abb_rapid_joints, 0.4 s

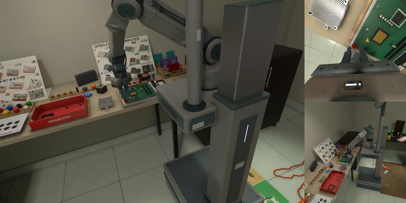R joints -96 50 -52 119 63 43 151, 308 376 65, 0 0 -100, 53 -85 1, 25. Torso joints 538. Base. Camera -582 492 544, 81 -25 -52, -35 -93 -11
MoveAbsJ [-96.2,49.9,-51.8,119.5,62.6,43.0,150.8], vmax, fine, tool0;
g_MoveTo 24.7;
Set_torso [537.8];
Set_base [0.0,0.0,0.0];

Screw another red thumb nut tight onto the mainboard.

MoveAbsJ [-82.7,42.8,-46.0,118.6,50.9,39.7,104.5], vmax, fine, tool0;
g_MoveTo 29.7;
